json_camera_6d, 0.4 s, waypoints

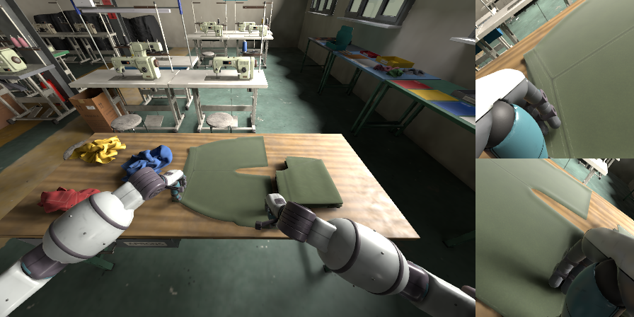R 138 244 670, 0 71 70, 1 -70 71, 45, tips 22 26 153, 30 91 155, 6 91 154. L -272 155 753, 0 71 71, 1 71 -71, 45, tips 21 -26 153, 30 -91 155, 6 -91 154. Base. Head 0 45. Camera 1472, 0 -71 -71
{"right": {"position": [0.138, 0.244, 0.670], "rotation": [-1.000, -0.005, 0.009, 0.009, -0.704, 0.710], "gripper": 0.045, "thumb": [0.022, 0.026, 0.153], "index": [0.030, 0.091, 0.155], "middle": [0.006, 0.091, 0.154]}, "left": {"position": [-0.272, 0.155, 0.753], "rotation": [1.000, -0.005, 0.006, 0.008, 0.708, -0.707], "gripper": 0.045, "thumb": [0.021, -0.026, 0.153], "index": [0.030, -0.091, 0.155], "middle": [0.006, -0.091, 0.154]}, "base": [0.000, 0.000, 0.000], "head": [0.000, 0.786]}

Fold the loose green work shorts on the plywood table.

{"right": {"position": [0.138, 0.248, 0.674], "rotation": [-1.000, -0.002, 0.008, 0.007, -0.710, 0.704], "gripper": 0.045, "thumb": [0.022, 0.025, 0.153], "index": [0.030, 0.091, 0.155], "middle": [0.006, 0.090, 0.154]}, "left": {"position": [-0.272, 0.159, 0.757], "rotation": [1.000, 0.000, 0.000, 0.000, 0.707, -0.707], "gripper": 0.045, "thumb": [0.021, -0.025, 0.153], "index": [0.030, -0.091, 0.155], "middle": [0.006, -0.090, 0.154]}, "base": [0.000, 0.000, 0.000], "head": [0.000, 0.786]}
